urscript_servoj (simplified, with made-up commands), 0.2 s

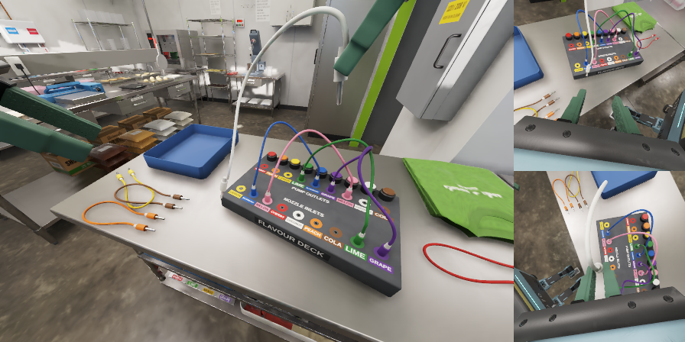R joints 158 34 -78 89 122 -96 6, 458 -110 1265, 20 37 -91, 88 -47 0, 14. L joints 141 68 -63 123 122 -78 5, 394 201 1196, 33 -62 -71, -88 -47 0, 46. Torso joints 369. Base. Head 0 37. Camera 215 -1 1284, 80 0 -61, 0 -100 0
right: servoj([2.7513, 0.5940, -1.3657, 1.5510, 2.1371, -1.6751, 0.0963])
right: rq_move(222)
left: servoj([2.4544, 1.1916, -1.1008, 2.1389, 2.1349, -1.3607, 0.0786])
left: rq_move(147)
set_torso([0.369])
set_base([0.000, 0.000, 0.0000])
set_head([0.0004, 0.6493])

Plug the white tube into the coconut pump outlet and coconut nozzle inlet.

right: servoj([2.7510, 0.5886, -1.3669, 1.5468, 2.1359, -1.6748, 0.0961])
right: rq_move(254)
left: servoj([2.4519, 1.1956, -1.1011, 2.1379, 2.1349, -1.3602, 0.0739])
set_base([-0.051, -0.015, -0.0891])
set_head([-0.0024, 0.6493])
